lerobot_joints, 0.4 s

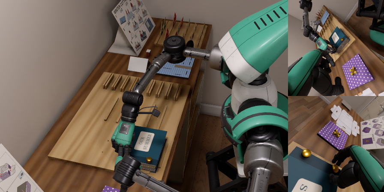R joints 93 33 -98 98 91 -45 -11, 480 30 876, 0 -2 -100, 28 96 -2, 29, tips 15 25 124, 24 68 125, 6 69 125, -10 40 66, -21 39 60. L joints 78 80 -60 103 124 -80 -86, 453 299 1019, 29 -7 -96, 22 98 0, 18, tips 17 -23 107, 17 -70 108, 6 -44 74, -10 -40 66, -21 -39 59. Torso joints 238. Base. Camera 349 1049 1923, 5 -80 -60, -100 -7 0
{"right_j1.pos": 93.2, "right_j2.pos": 32.7, "right_j3.pos": -98.2, "right_j4.pos": 98.2, "right_j5.pos": 90.8, "right_j6.pos": -44.8, "right_j7.pos": -10.8, "right_grip.pos": 30, "right_thumb_x.pos": 14.8, "right_thumb_y.pos": 25.1, "right_thumb_z.pos": 124.0, "right_index_x.pos": 23.6, "right_index_y.pos": 68.5, "right_index_z.pos": 125.1, "right_middle_x.pos": 6.0, "right_middle_y.pos": 69.0, "right_middle_z.pos": 125.5, "right_ring_x.pos": -9.6, "right_ring_y.pos": 39.9, "right_ring_z.pos": 66.0, "right_little_x.pos": -21.3, "right_little_y.pos": 38.7, "right_little_z.pos": 59.9, "left_j1.pos": 77.8, "left_j2.pos": 80.0, "left_j3.pos": -59.6, "left_j4.pos": 103.0, "left_j5.pos": 123.6, "left_j6.pos": -79.9, "left_j7.pos": -85.7, "left_grip.pos": 19, "left_thumb_x.pos": 17.2, "left_thumb_y.pos": -23.5, "left_thumb_z.pos": 106.6, "left_index_x.pos": 16.8, "left_index_y.pos": -70.2, "left_index_z.pos": 107.9, "left_middle_x.pos": 6.0, "left_middle_y.pos": -43.5, "left_middle_z.pos": 74.0, "left_ring_x.pos": -10.1, "left_ring_y.pos": -40.4, "left_ring_z.pos": 65.8, "left_little_x.pos": -21.2, "left_little_y.pos": -39.2, "left_little_z.pos": 59.3, "t1.pos": 238.5, "forward.pos": 0.0, "left.pos": 0.0, "turn_left.pos": 0.0}

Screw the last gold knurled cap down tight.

{"right_j1.pos": 87.1, "right_j2.pos": 21.4, "right_j3.pos": -88.9, "right_j4.pos": 75.0, "right_j5.pos": 115.4, "right_j6.pos": -71.0, "right_j7.pos": -71.7, "right_grip.pos": 30, "right_thumb_x.pos": 14.8, "right_thumb_y.pos": 25.7, "right_thumb_z.pos": 124.7, "right_index_x.pos": 23.5, "right_index_y.pos": 68.1, "right_index_z.pos": 125.7, "right_middle_x.pos": 6.0, "right_middle_y.pos": 69.2, "right_middle_z.pos": 125.5, "right_ring_x.pos": -9.6, "right_ring_y.pos": 40.1, "right_ring_z.pos": 65.4, "right_little_x.pos": -21.1, "right_little_y.pos": 38.6, "right_little_z.pos": 59.9, "left_j1.pos": 77.8, "left_j2.pos": 80.0, "left_j3.pos": -59.6, "left_j4.pos": 102.9, "left_j5.pos": 123.6, "left_j6.pos": -79.9, "left_j7.pos": -85.8, "left_grip.pos": 19, "left_thumb_x.pos": 17.1, "left_thumb_y.pos": -23.5, "left_thumb_z.pos": 106.5, "left_index_x.pos": 17.5, "left_index_y.pos": -70.5, "left_index_z.pos": 107.9, "left_middle_x.pos": 6.5, "left_middle_y.pos": -43.1, "left_middle_z.pos": 73.9, "left_ring_x.pos": -10.2, "left_ring_y.pos": -40.8, "left_ring_z.pos": 65.0, "left_little_x.pos": -21.5, "left_little_y.pos": -39.3, "left_little_z.pos": 58.7, "t1.pos": 238.7, "forward.pos": 0.0, "left.pos": 0.0, "turn_left.pos": 0.0}
